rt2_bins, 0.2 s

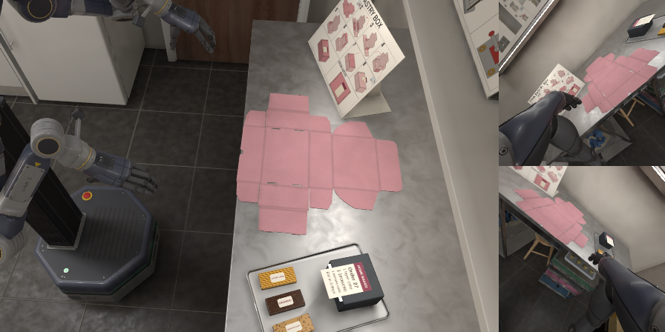R 365 -222 210, 0 0 -100, 100 0 0, 96, tips 15 -36 106, 21 130 107, 4 130 108, -13 131 105, -30 124 85. L 503 203 300, 10 7 -99, -99 12 -10, 96, tips 15 12 123, 21 -106 124, 4 -106 125, -13 -107 122, -28 -104 102. Base. Camera 683 -768 1130, 0 56 -83, 100 3 2

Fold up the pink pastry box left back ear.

0 128 128 128 128 128 128 0 128 128 128 128 128 128 128 128 128 128 128 128 128 128 128 114 139 112 124 146 137 0 128 128 128 128 128 128 128 128 128 128 128 128 128 128 128 128 128 128
